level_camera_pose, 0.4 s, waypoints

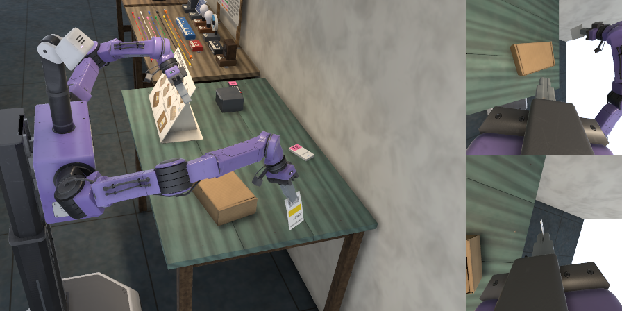R 264 1026 1196, 47 88 -12, 63 -42 -65, 0. L -109 880 1537, 52 72 -46, 5 -56 -83, 0. Base. Camera 1229, 4 59 81, 100 -7 0
R566757549547588488563458435000 L473720634552572454505444417000 B500500500

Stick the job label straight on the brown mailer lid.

R549758563557582506578449463003 L483737632538580453470463412000
